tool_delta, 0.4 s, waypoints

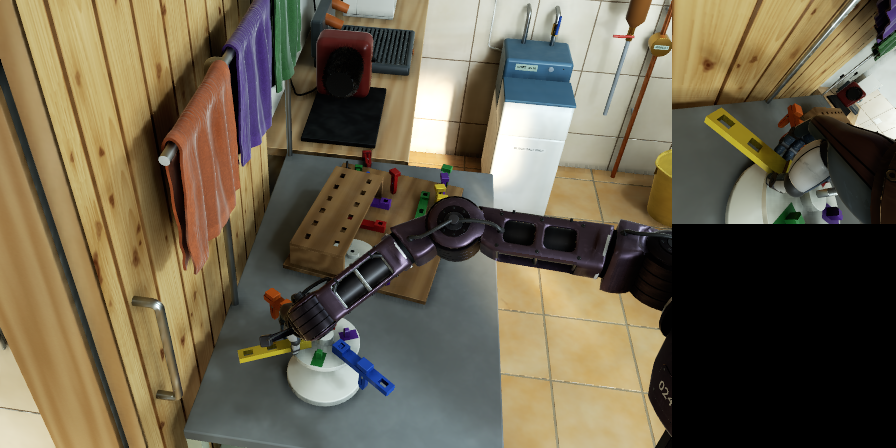R -65 974 811, -2 100 2, -29 -3 96, 23, tips 13 19 105, 20 55 105, 4 54 105, -8 36 47, -18 35 43. Base. Camera 1093, 1 65 76, 100 -2 0

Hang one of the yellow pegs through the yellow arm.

R500500500500500500511t500496500i500508500m501507500r500500506l500498505 B500500500
